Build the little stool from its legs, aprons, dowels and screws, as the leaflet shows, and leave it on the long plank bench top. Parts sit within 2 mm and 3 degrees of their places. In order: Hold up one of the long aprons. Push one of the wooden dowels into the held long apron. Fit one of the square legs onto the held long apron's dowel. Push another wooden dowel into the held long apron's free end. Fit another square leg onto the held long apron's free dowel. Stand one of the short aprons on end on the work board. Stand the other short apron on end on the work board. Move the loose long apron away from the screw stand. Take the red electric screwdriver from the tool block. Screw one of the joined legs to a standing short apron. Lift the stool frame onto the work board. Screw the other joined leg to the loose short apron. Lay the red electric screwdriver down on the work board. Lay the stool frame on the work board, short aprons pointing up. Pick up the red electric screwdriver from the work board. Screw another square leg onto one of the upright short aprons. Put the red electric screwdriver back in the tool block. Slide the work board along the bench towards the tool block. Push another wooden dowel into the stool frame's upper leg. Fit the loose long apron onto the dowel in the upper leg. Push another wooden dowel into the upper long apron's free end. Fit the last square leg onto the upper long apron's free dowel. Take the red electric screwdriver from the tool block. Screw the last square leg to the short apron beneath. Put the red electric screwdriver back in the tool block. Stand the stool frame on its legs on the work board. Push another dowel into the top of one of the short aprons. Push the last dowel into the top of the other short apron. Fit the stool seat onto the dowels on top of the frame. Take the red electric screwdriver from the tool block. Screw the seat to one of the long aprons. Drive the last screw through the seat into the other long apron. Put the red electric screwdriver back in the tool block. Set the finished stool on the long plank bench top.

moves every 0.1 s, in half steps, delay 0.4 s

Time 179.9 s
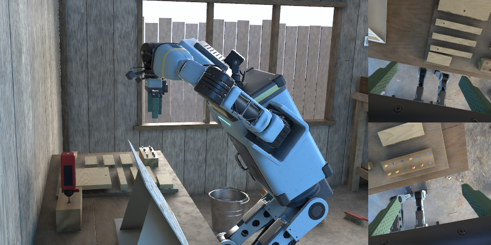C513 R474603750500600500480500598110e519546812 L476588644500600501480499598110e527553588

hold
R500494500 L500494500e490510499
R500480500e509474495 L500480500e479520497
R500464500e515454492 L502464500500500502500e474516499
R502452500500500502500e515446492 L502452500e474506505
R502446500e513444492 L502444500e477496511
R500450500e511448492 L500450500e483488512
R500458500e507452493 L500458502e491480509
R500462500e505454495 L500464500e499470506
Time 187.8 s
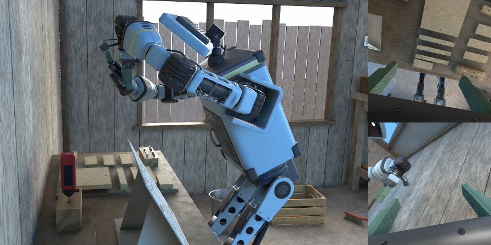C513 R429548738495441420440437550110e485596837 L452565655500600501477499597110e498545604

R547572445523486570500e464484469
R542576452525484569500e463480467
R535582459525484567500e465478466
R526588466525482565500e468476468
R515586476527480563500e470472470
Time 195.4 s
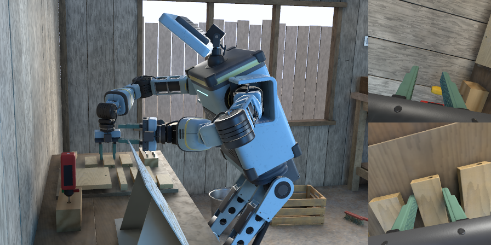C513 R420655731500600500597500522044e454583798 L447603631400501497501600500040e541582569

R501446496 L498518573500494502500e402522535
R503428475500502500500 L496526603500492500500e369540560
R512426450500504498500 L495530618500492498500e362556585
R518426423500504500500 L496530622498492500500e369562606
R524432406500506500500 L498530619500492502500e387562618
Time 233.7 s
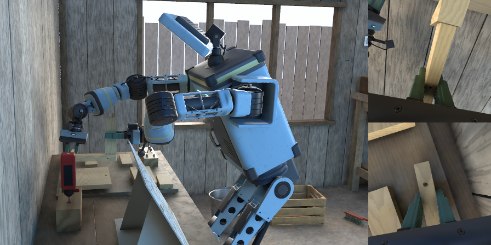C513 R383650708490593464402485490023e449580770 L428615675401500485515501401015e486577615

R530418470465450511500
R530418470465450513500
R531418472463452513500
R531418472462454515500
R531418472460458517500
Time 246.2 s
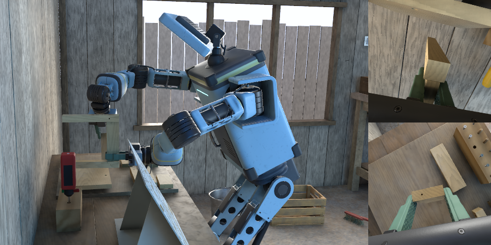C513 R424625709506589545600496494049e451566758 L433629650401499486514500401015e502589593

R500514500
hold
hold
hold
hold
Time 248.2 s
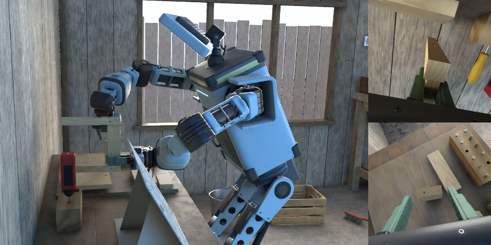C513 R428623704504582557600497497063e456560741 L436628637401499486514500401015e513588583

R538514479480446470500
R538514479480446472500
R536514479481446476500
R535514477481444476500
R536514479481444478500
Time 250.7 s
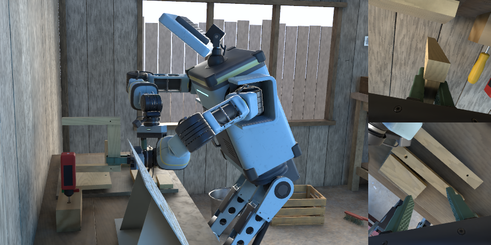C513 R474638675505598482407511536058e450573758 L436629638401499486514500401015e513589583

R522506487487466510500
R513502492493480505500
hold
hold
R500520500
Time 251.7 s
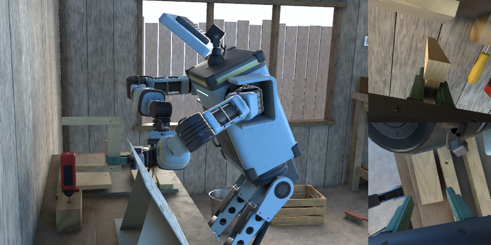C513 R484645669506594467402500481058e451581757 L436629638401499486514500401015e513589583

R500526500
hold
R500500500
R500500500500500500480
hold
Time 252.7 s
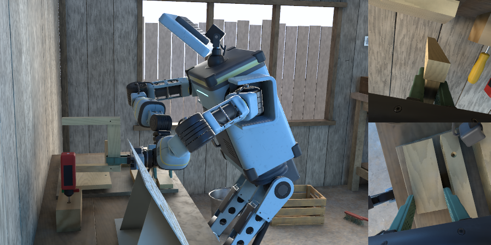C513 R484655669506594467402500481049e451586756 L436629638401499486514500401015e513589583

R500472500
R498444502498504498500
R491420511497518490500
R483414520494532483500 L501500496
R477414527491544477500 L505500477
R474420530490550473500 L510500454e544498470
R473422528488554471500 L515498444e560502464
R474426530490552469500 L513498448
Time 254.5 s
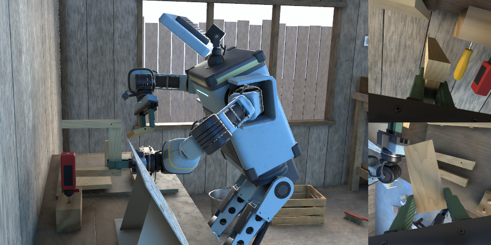C513 R467610690514579440446557562049e454576799 L438629626401499486514500401015e525588576

R446498564494540454500
R446498564496538452500
R448498563495536450500
R448500563495536450500e531500534
R450506561495534450500
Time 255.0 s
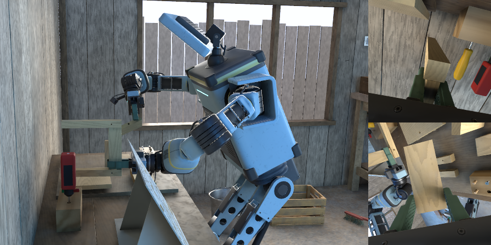C513 R453609707517568428501573569049e465581820 L438629626401499486514500401015e525588576

R451514559497534448500
R453524557497532446500
R456532552497530446500
R458542550497528446500
R460548548497526446500
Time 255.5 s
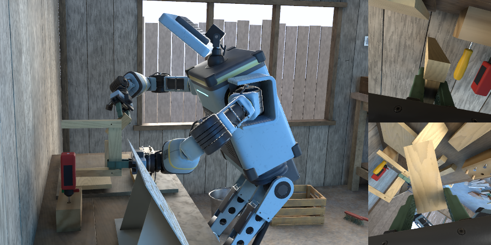C513 R438609724520555419555563556049e474583830 L438629626401499486514500401015e525588576

R463552543497524448500
R467554539497522450500
R475554527497516464500
R486554516499510480500e495516491
R497544506
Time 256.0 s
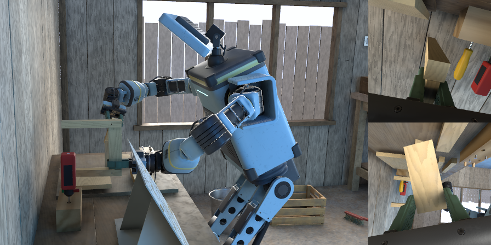C513 R426618739521541411591526534049e477588833 L438629626401499486514500401015e525588576

R498530502
R500516500
hold
L500500498
hold
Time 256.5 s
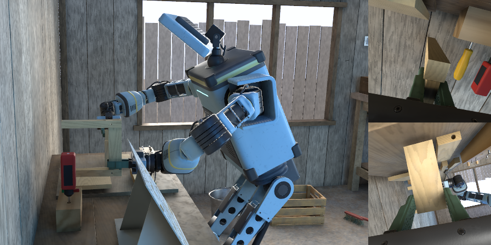C513 R421632745520534408598500522049e476593830 L438629626401499486514500401015e525588576

L500500500
hold
hold
R500500500500500498515
hold
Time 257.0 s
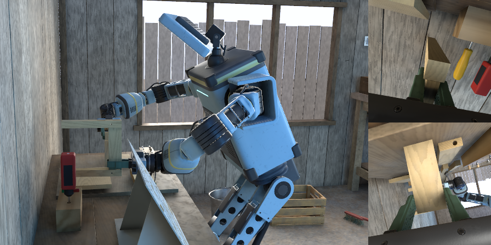C513 R421634745520534408598500522049e476594830 L438629625401499486514500401015e525588576

R500500500500500500500
hold
R501488504
R497464510
R496448515503496506500
R496448515511490519500
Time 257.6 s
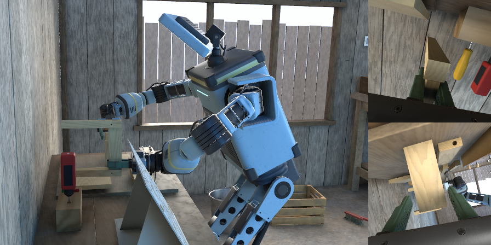C513 R421634745520534408598499522064e476594830 L438629626401499486514500401015e525588576

R499460508518484532476
R500478502524478543500
R500492500527474549500
R500494498527470549500
R500494498528468547500e487468492
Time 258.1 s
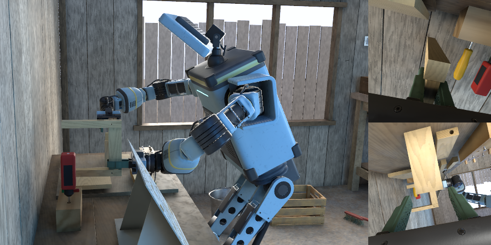C513 R420624748521541411596507526063e476588832 L438629626401499486514500401015e525588576

R500494498530464544500
R500494498530462542500
R500496500530460540500
R500496500531456536500
R502498498532454532500
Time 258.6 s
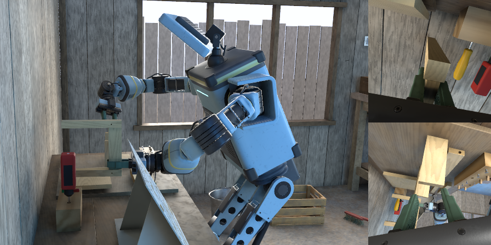C513 R420621748519567428579534552040e474582831 L438629626401499486514500401015e525588576

R502502498534454528500
R502506498534452526500
R499506496533450522500
R499508496533450520500
R499508496533454518500e477478463
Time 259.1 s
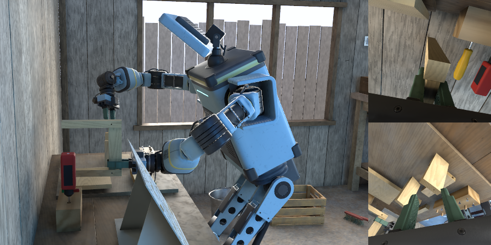C513 R420620747513590457538535586040e468577825 L438629626401499486514500401015e525588576

R499506496526464515500
R499502496518476512500
R500502500509488505500
hold
hold
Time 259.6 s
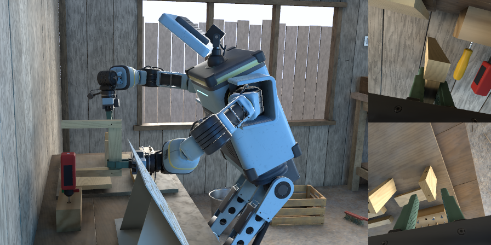C513 R421622746505600491490509599040e461572815 L438629626401499486514500401015e525588576

hold
R505520493498498500500
R507540489498496500500
R507552491
R503550494498498500500
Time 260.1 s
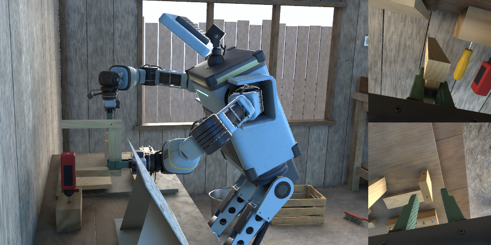C513 R420622746500600500479500598040e460571812 L438629626401499486514500401015e525588576

R502546498
R502538500
R500522500
R500508500
hold
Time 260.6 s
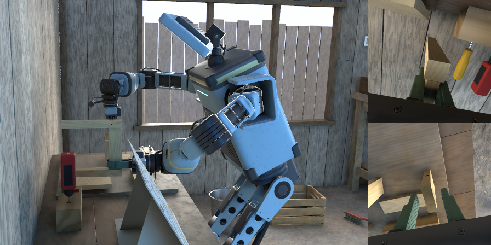C513 R421632744500600499477501597040e459575812 L438629626401499486514500401015e525588576

R500500500500500500467
hold
hold
hold
hold
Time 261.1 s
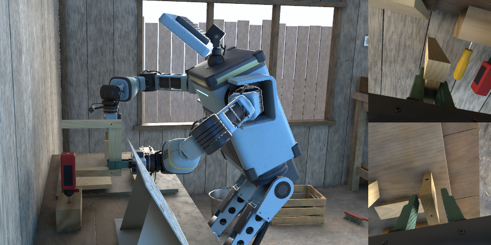C513 R422638744500600499476501597040e459578812 L438629626401499486514500401015e525588576

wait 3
R500472500
R500448502500504502500
R502444502500524502500
R506458503502544500500
R507478505502556498500e503484504
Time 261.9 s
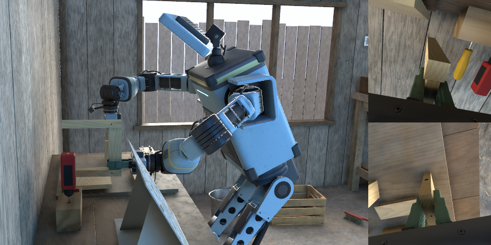C513 R421638744500600499476501597015e459578812 L438629626401499486514500401015e525588576

R507494505500560500500e503490504
R506502503500562500500
R506502503500562500500
R506500503500560500500
R507502505500560500500
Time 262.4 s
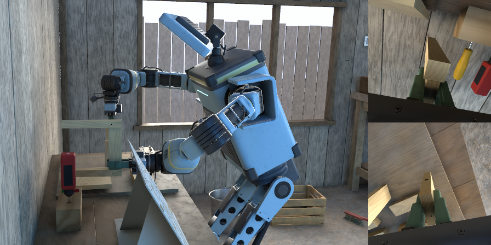C513 R423626745500600499504501600015e460573813 L438629625401499486514500401015e525588576

R507502505500562500500
R507502505500562500500e503494504
R506500503500560500500
R506500503500560500500
R507502505500562500500
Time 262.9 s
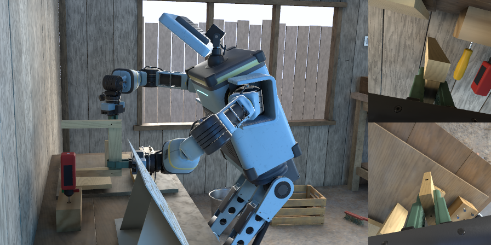C513 R424627746500600499557501582015e461573814 L438629626401499486514500401015e525588576

R507502505502562500500
R506502503502562500500
R506500503500562500500
R507500505500562500500
R507502505500560500500e503494504
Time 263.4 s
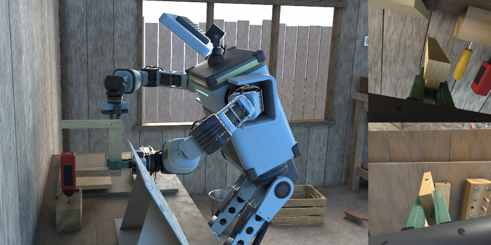C513 R426627747500600499593501537015e462573816 L438629626401499486514500401015e525588576

R506502503500560502500
R506500503500562502500
R507500505500562500500
R509502505500562500500
R508502503500562500500
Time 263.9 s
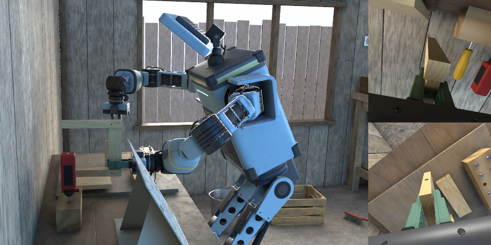C513 R428628748500600500598500481015e462573817 L438629626401499486514500401015e525588576

R506502503502560500500
R507500505502560500500e503494504
R506500503500562500500
R506500503500562500500
R507502505500562500500
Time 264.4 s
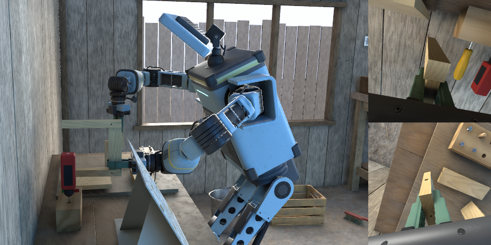C513 R430628749500600500572500430015e463573819 L438629626401499486514500401015e525588576

R507504505500560500500
R506510503500554500500
R504526501500538500500
R502542502500522500500e500510500
R502540502
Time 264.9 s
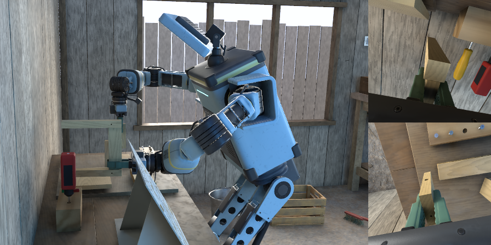C513 R431629750500600500523500403015e464573820 L438629626401499486514500401015e525588576

R500528500500502502500
R502514500
R502506500500500500500
R500502500
hold
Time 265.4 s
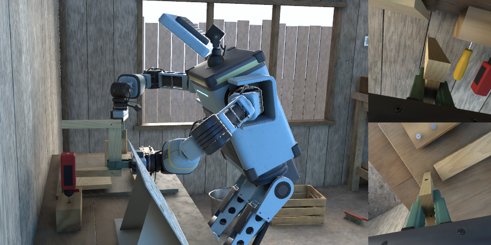C513 R432636751500600500492500400015e465576820 L438629626401499486514500401015e525588576

R500502500500500498520
hold
hold
hold
R500494500
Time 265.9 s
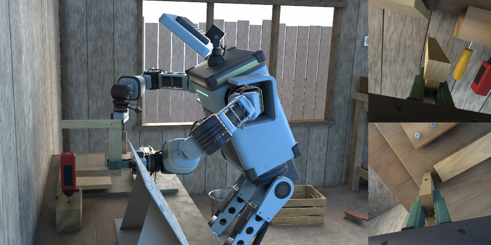C513 R432638751500600500492500400015e465576821 L438629626401499486514500401015e525588576

R500474500
R500450498500498500500
R503442494504486499500
R506446485506472499534
R507464477508456499500
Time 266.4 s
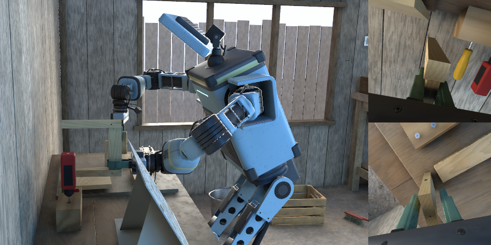C513 R432638751500600500492500400035e465576820 L438629626401499486514500401015e525588576

R508482473510444499500
R512494468512438498500e476488459
R510498470512438498500e479486460
R510504472512438496500
R509512477511438494500
